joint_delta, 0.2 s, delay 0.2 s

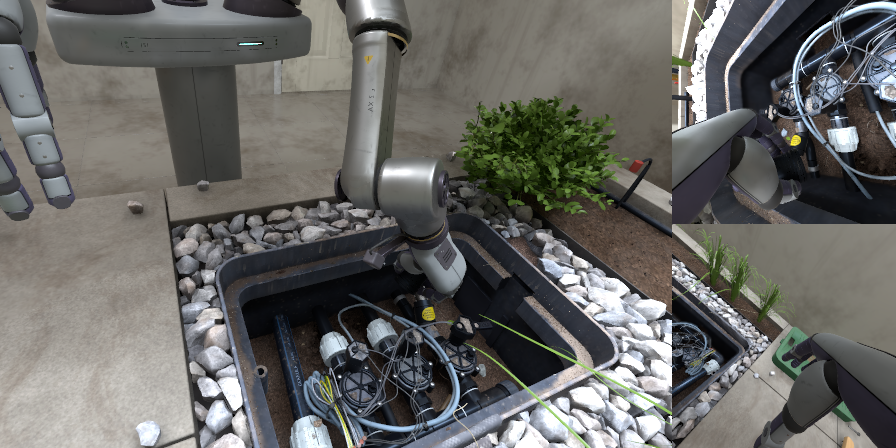R joints 6 35 101 107 -13 -124, 558 -239 816, 0 0 -100, 100 0 0, 106, tips 16 -12 136, 28 115 137, 5 116 138, -18 116 134. L joints -3 97 51 -64 57 72, 594 205 502, -54 21 -82, -77 -52 38, 37, tips 16 -22 137, 25 -77 138, 5 -75 138, -11 -28 71. Camera 875 -184 967, -63 45 -63, 50 86 11

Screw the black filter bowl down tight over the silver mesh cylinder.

L545559462349540482485t504458485i498523493m500519492r500501501
